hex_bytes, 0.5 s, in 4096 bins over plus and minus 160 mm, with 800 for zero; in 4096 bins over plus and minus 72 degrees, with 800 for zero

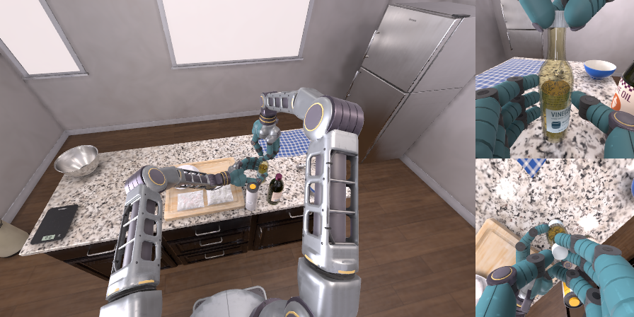R 152 795 798, 1 100 -1, 79 -1 -61, 21, tips 0 -16 231, 37 12 234, 0 34 235, -37 6 232. L 150 943 796, 90 18 41, 41 1 -91, 60, tips 0 46 232, 37 -41 234, 0 -42 234, -37 -41 234. Camera 1973, 0 72 69, 100 0 0

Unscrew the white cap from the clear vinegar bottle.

80A88A7F780A804230F848008257F08007F78018007E67F38007F2800800800800800800800C62800800800800800800800800800800800800
